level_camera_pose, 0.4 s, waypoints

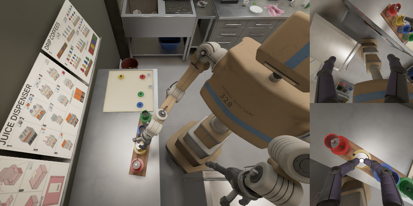R -94 927 197, -39 91 -16, -38 0 92, 8, tips 0 -12 146, 0 13 146. L 241 575 -8, 0 100 0, -62 0 79, 126, tips 0 75 146, 0 -74 147. Base. Camera 1134, 0 89 46, 100 0 0
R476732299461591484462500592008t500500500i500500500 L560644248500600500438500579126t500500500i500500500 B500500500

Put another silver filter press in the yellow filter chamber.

R476737300461591484462500592000t500504498i500492497
